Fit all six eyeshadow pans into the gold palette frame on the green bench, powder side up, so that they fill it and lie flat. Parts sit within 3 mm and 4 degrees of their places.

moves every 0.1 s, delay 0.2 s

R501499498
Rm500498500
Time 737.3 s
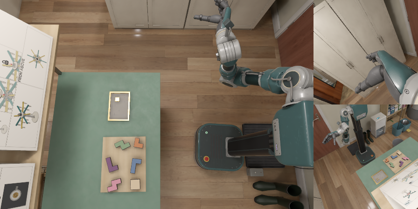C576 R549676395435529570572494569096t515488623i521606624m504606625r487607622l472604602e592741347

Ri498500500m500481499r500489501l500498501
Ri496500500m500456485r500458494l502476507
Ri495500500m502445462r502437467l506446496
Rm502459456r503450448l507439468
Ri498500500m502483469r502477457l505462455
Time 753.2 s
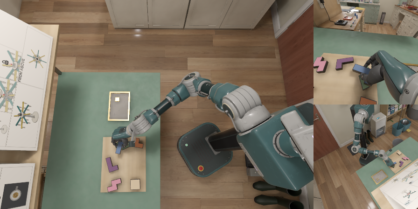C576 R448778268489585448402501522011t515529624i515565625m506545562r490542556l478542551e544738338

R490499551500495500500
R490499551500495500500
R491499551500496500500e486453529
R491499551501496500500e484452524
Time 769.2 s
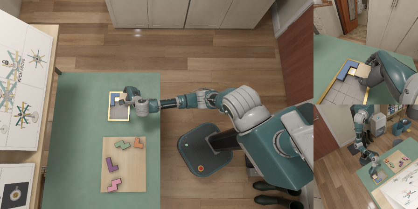C576 R452787337446584500501500600031t515515625i515576625m506545563r489543556l478542551e561751321

R502500500t500504500i500495500
Rt501500500i500499500
Rt500499500i500501500
R501500499t500499500i500502500
Rt500498500i500502500
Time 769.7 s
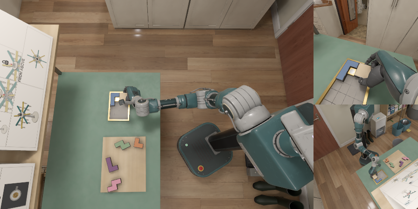C576 R452787337447584500501500600032t515514625i515577625m506545563r489543556l478542551e561751321

Rt500497500i500503500
Ri500504500
Rm500499502r500499501l500499501
R501499500m500499506r501497503l500500503
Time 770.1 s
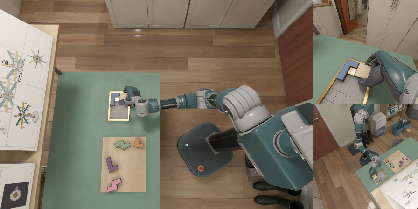C576 R452788337447584500501500600036t515512625i515579625m506545563r489543556l478542551e561751320

Rt500501500m500498507r500498506l500499504
Rm500499507r500499504l501498506
Rm500500506r500500503
Rr500500502l500500502
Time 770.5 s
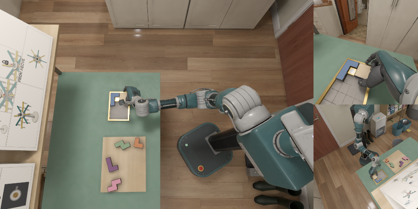C576 R452788337447585500501500600038t515510625i515582625m506543568r490540559l478542554e561751320

R501496500r500500502l500500502
R501491500t500497500i500503500r500500502
R502482499t500491500i500509500r500500502
R501475498t500486500i500514500r500500502e496497505
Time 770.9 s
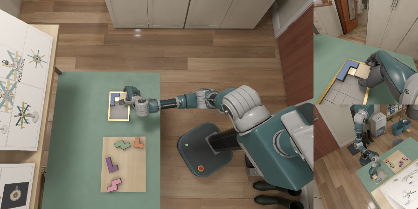C576 R452787337447585500501500600037t515511625i515582625m506543574r490540563l478540558e560751321

R500476492t500486500i500514500r500500502l501499501e494498503
R498481483500498500500i500508500
R496488468500497500500
R494494456500496500500
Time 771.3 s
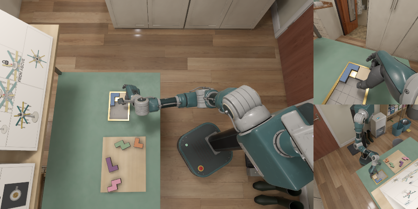C576 R452779336446584500501500600058t514498625i515597626m506543574r490540565l478539559e559751322

R493499448500495500500
R493500447500495500500e487503479
R493499447500495500500e487502479
R493499447500495500500e487501477
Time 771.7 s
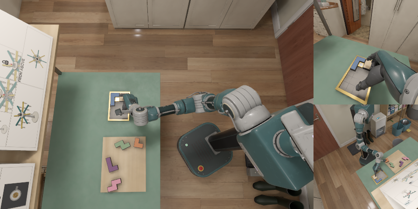C576 R449776319447585497495500600063t514494625i515599626m506543574r490540566l479539560e556752314

R494499447500495500500
R494499446500494500500e484498481
R493499447500494500500e480496487
R493499448500495500500e479495485
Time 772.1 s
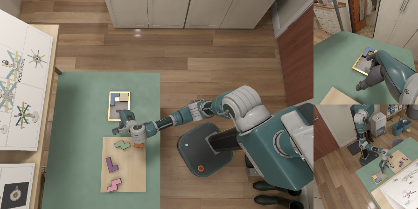C576 R446777297447585494488500599062t514494625i515599626m506543574r490540566l479539560e550753304

R493500448500495500500e477494484
R494499447500495500500e478493482
R494499447500495500500e475490484
R494500447499495500500e473488484
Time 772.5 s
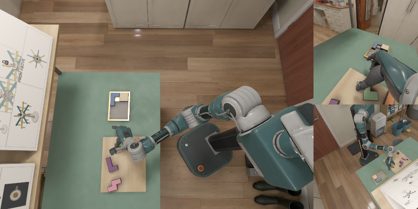C576 R442777275448585490481500598062t514494625i515599626m506543574r490540566l479539560e542751298

R493504450499495500500e474487483
R494508454500495500500e476486482
R496511464500496500500e483489484
R498512477
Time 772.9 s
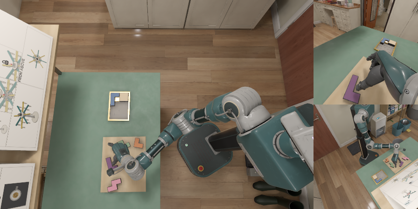C576 R439778253449585486474500597062t514494625i515599626m506543574r490540566l479539560e531746290

R500509489499498500500
R501505496
hold
hold
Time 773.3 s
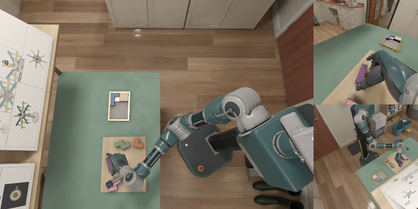C576 R437782242450585484471500596062t514494625i515599626m506543574r490540566l479539560e527743285

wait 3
R502501500
R502504501
R502508501
R502511500t500501500i500498500
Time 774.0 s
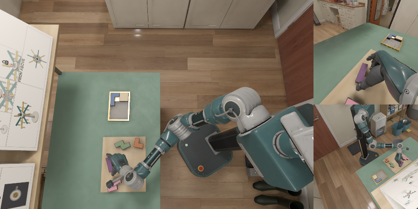C576 R437783242450585484470501595062t514494625i515599626m506543574r490540566l479539560e527744285

R501509499t500503500i500496500
R501506499
Rt500503500i500497500
Rt500503500i500496500
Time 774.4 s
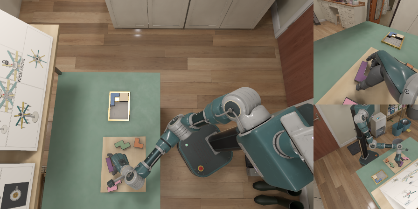C576 R437787242450585484470501595060t515495625i515597626m506543574r490540566l479539560e528744284

hold
Rt500502500i500497500
Rt500502500i500497500
Ri500497500
Rt500498500i500501500
Rt500503500i500497500r500500499l500500499
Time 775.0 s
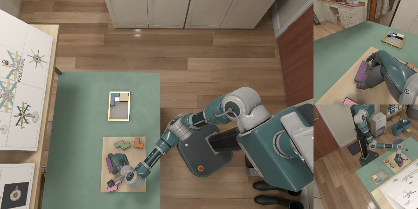C576 R437788242450585484470501595052t515500625i515590626m506543574r490540566l479539560e528744284

R501496500t501508501i501492501m500500497r500500497l501500497
R501492500
R501487500t500508500i500492500m500500497r500500497l501500497
R502483500m500500497r500500497l501500497
R502482500m500500497
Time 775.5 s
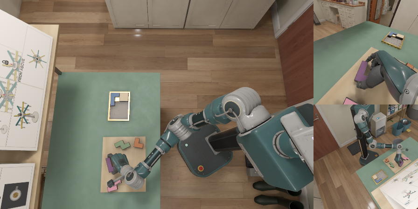C576 R437787242450585484470501595050t515501625i515589626m506543572r490540564l479539558e528744284

R502485499m500500497r500500497l500500498
R501491499t501507501m500500497r500501497l500500498
hold
Rm500500497r500501498l500501498
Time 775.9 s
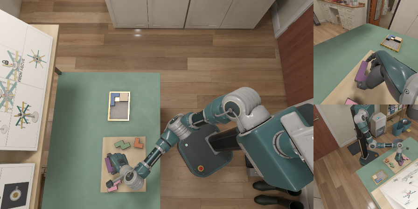C576 R437781243450585484470501595050t514501624i515589626m506544568r490539560l479539555e527744285

hold
R502499500t500509500i501492500m500501498r500501498
R503498503500499501500
R505497507500497501500m500501499r499501499l500501499
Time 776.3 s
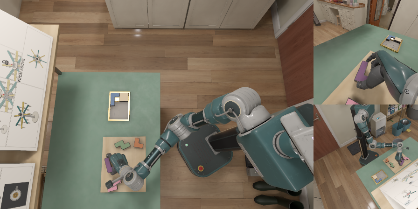C576 R437780242450585484470501595050t515501625i515589625m506544564r490541557l479540552e527744285

R507497517500492500500
R510498526500487500500e509505545
R512499534499484500500t501509501r500502499l500501499e512504558
R514499537499482500500e515500562
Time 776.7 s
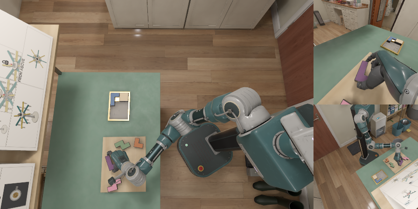C576 R439779247451585480463500593051t515501624i515589625m506545563r490541556l478541551e529745290

R514500537499481500500e517495563
R515500536499481501500e516488563
R514500537499481501500
R512499537499481500500
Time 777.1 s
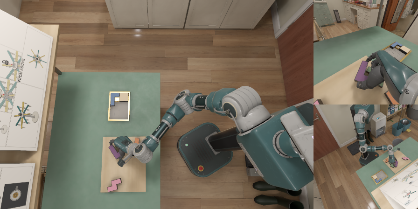C576 R444779262457584467440501580051t515501625i515589625m506545563r490543555l478542551e535745315

R509499537499481500500
R508499536500481500500
R506499536500481500500
R503499536499482500500e498451546
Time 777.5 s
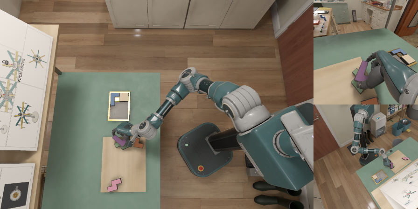C576 R449779276467584456421501561051t515501625i515589625m506545563r490543555l478542550e541736340

R500499536499482500500
R499499535499481500500
R497499534499481500500
R496499532499482500500
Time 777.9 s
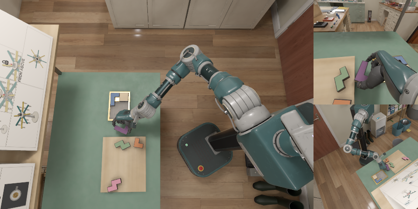C576 R450779290481583448407502538051t515501625i515589625m506545563r490543555l478542550e541717359

R496499527499485500500
R498500521500489500500
R499500515500490500500
R499501514500491500500
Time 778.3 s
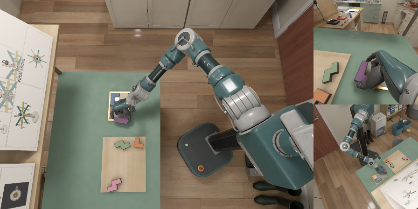C576 R449779302494583444401502514051t515501625i515589625m506545563r490543555l478542550e534696366

R497502513500494500500
R498505511500495500500
R500506506
R501505502
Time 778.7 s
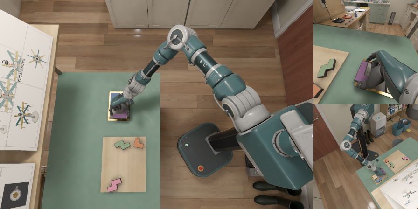C576 R447780308500583443400502504051t515501625i515589625m506545563r490543555l478542550e526686365

hold
hold
hold
hold
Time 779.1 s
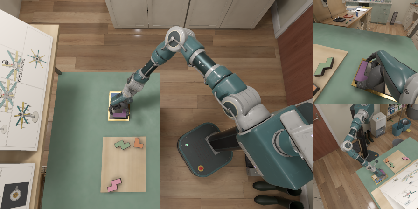C576 R446782309501583444400503502051t515501625i515589625m506545563r490543555l478542550e523685363

R503500499500499500500
hold
hold
hold
hold
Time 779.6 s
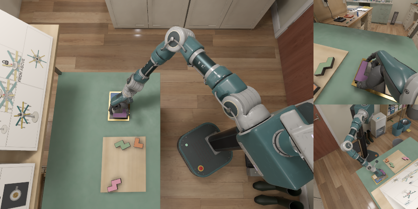C576 R446782309502582443400503501051t515501625i515589625m506545563r490543555l478542550e523685363

hold
R503499500
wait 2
R503499499
R503502498501500501500
R503505498502500501500
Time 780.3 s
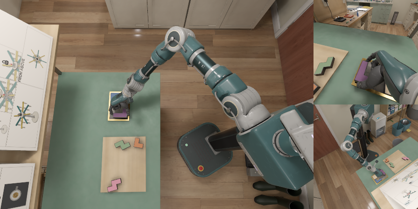C576 R447782309502583444400503501051t515501625i515589625m506545563r490543555l478542550e523685363

R503507498502500502500
R502507499502501502500
R503508499
R502506499
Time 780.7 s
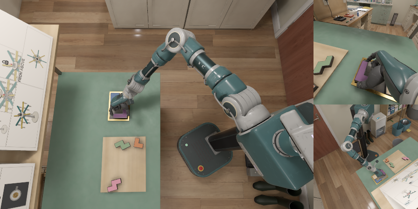C576 R447784309500584445400501501051t515501625i515589625m506545563r490543555l478542550e524688363

R503505498
R504503498
hold
hold
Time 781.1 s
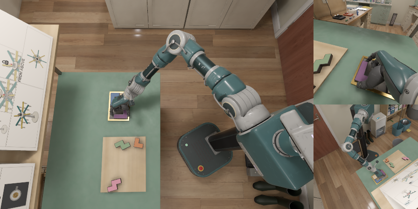C576 R447787308500584446400501502051t515501625i515589625m506545563r490543555l478542550e524691362

hold
R503500499t500504500i500495500
R503501499t500499500i500499500
Ri500501500
Rt500498500i500501500
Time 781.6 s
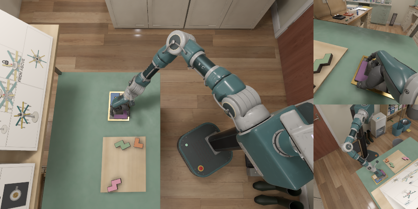C576 R447788308500584446400501502051t515501625i515590625m506545563r490543555l478542550e525692362

Rt500498500i500502500
Rt500497500i500503500
Rt500499500
Rt500501500i500503500m500499503r500498502l500499502
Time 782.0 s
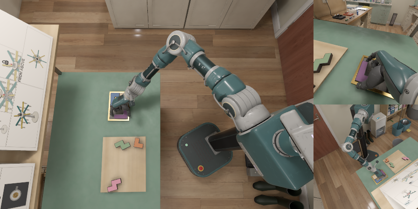C576 R447788308500584446400501502055t515499625i515592625m506545563r490543555l478542550e525692362

Rt500501500m500499507r500499504l500499503
Rm500498507r500498507l501498506
Rm500500506r500499506l501499503
Rm500500504r500499503
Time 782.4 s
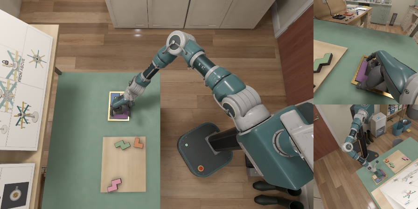C576 R447788308500584446400501502056t515499625i515595625m506544568r490542558l478541553e525692362

Rm500501503r500500502l500500502
R502496500m500500502r500500502
R502491500t501502500i500496500r500500503l501499504
R503482499t501504500i500494500
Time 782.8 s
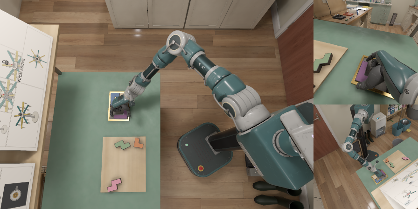C576 R447788308500584446400501502056t515499625i515596625m506544573r490541563l478540557e525692362

R503475497501499500500t500504500i500494500
R502475491t500504500i500495500
R501479482502499500500t500504500
R502488467503498500500t500501500
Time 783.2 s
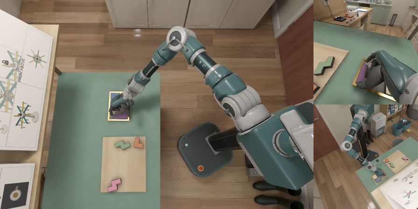C576 R447780308500585447400501501049t515503625i515589625m506543574r490541566l479539560e524687364

R500494455504496501500t500504500i500494500m500500499r500500499l500500499
R499499446505495500500t500501500i500499500m500500501r500499500l500501500
R498499444506495500500t500503500i500497500m500501500
R498499444506496500500t500501500i500503500m500500501r500500501
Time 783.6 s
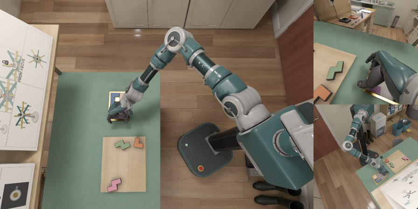C576 R446776294502587451400500497043t515506625i515584625m506543574r490541566l479539559e522686362

R498499444506496501500i500502500
R498498444506496501500l500499500e482526471
R497498444506496501500e481524467
R497499444505496501500e481523464
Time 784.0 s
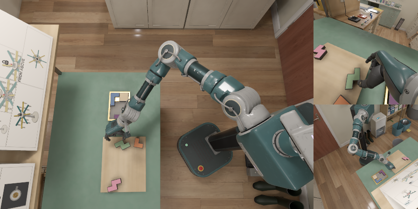C576 R444777271504591458400501491043t515507625i515586625m506543575r490540566l479540560e516698353

R498500444505495501500e482522461
R497499445506496501500e482519458
R498498445506496502500
R498499445506496502500
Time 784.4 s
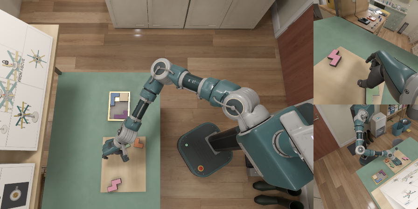C576 R442777248506594466401501485043t515507625i515586625m506543575r490540567l479539560e508707339

R498500445505496502500
R497504446505496501500
R498507451505496501500
R499511463504497502500
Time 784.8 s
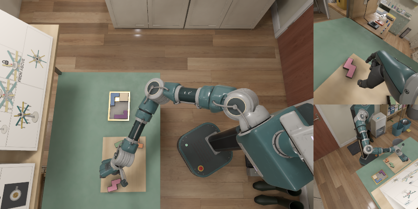C576 R441777226506596474402501479043t515507625i515586625m506543575r490540567l479539560e501714319

R500512476502498502500e498503472
R501510489501499501500
R501504497
R501502500
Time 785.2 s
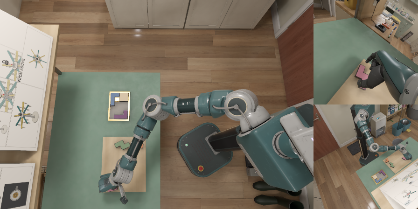C576 R440782212506598479403501475043t515507625i515586625m506543575r490540567l479539560e499717302

hold
hold
hold
hold
R502499500
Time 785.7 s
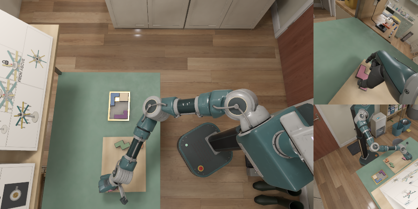C576 R439783212506598479403501475043t515507625i515586625m506543575r490540567l479539560e499717300

hold
R502501499
R502503498500500501500
R502507498
R502510499t500501500i500496500
R501509500t500504500i500494500
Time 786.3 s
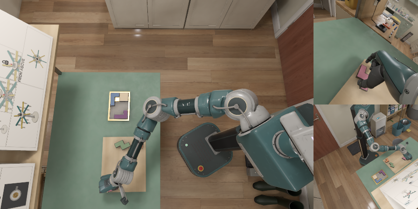C576 R440784212505598479403500475043t515507625i515586625m506543575r490540567l479539560e499717300

R501506500i500494500
Ri500495500
Rt500503500i500495500
Rt500503500i500495500
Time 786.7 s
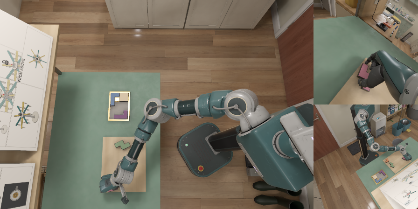C576 R440788212505598479403500475036t515511625i515581625m506543575r490540567l479539560e500719299

Rt500503500i500495500
Rt500499500i499500500
Rt500504500i500496500m500500499r500500499l500501499
Rt501509499i501492499m500500497r500500497l501500497
Rl501500497
R502496500t500510499i501491499m500500497r500500497l501501497
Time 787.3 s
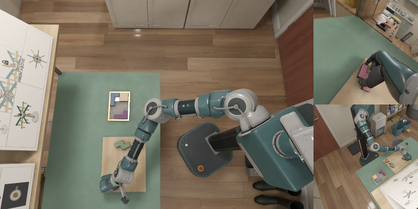C576 R440788212505598479403500475033t515512625i515577625m506543574r490540566l479539559e500719299

R502493500m500500497r500500497l501501497
R501487500m500500497r500500497
R501482499i501490499m500500497r500500497l500500498
R501481499
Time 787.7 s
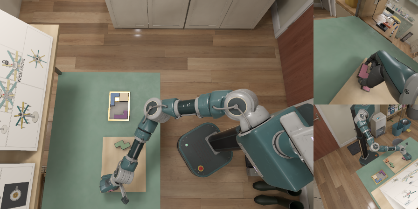C576 R440786212505598479403500475031t515514624i515576625m506544571r490540562l479540556e500719299

R501485500m500500497r500500497l500500498
R502492500
Rt501510499m500500497r500501498l500501498
R502499499
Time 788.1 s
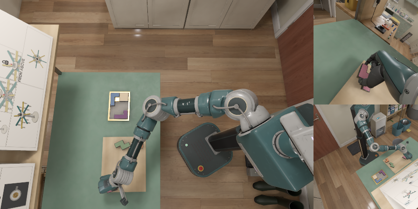C576 R440780212505598479403500475031t515514624i515575626m506544567r490540559l479540553e499717301

hold
Rm500501498r499501499l500501499
hold
R501499500
R500499500r500502499
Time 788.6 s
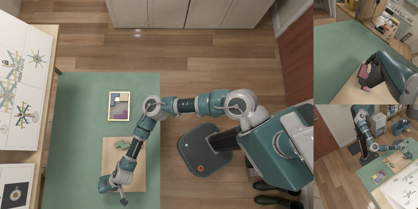C576 R440779212505598479403500475031t515514624i515575626m506544563r490541557l478541551e499716301

hold
hold
hold
R502498503
R502497509501501500500
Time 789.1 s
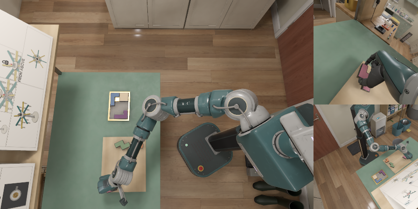C576 R439779212505598479403500475031t515514624i515575626m506545563r490543556l478542551e499716301

R501497523501502500500
R500497536500503500500
R500497546500503500500e503492538
R500498549500503500500e504489540
